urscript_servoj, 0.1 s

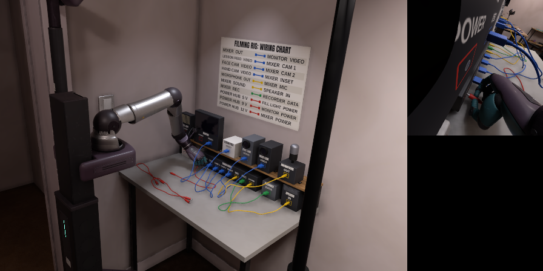R joints 0 79 28 70 90 -64 -12, 670 40 17, 37 0 -93, 1 -100 0, 0, tips 19 37 105, 19 55 108, 6 45 63, -10 41 57, -20 38 54. Torso joints 786. Base. Camera -597 -1245 858, 66 67 -34, 72 -69 5
servoj([0.0036, 1.3802, 0.4858, 1.2205, 1.5679, -1.1090, -0.2074])
rq_move(255)
set_thumb([0.019, 0.037, 0.105])
set_index([0.019, 0.055, 0.108])
set_middle([0.006, 0.045, 0.063])
set_ring([-0.010, 0.041, 0.057])
set_little([-0.020, 0.038, 0.054])
set_torso([0.786])
set_base([0.000, 0.000, 0.0000])

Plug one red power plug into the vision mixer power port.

servoj([0.0038, 1.3800, 0.4880, 1.2139, 1.5720, -1.1109, -0.2184])
set_thumb([0.022, 0.062, 0.086])
set_index([0.025, 0.030, 0.086])
set_ring([-0.010, 0.042, 0.057])
set_little([-0.019, 0.038, 0.054])
set_base([0.000, 0.000, 0.0001])
